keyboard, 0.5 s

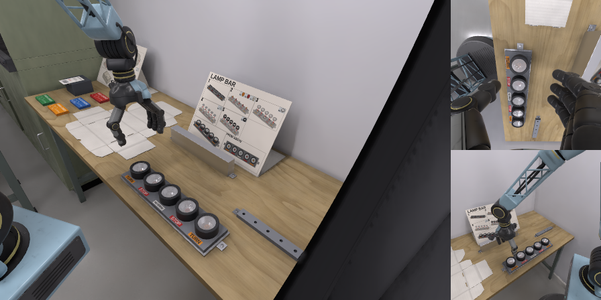R -267 450 721, 8 100 -4, 67 -3 74, 100, tips 0 -63 175, 30 60 178, 0 61 178, -30 60 178. Camera 1487, 2 58 82, 100 -4 0

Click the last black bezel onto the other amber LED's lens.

esc
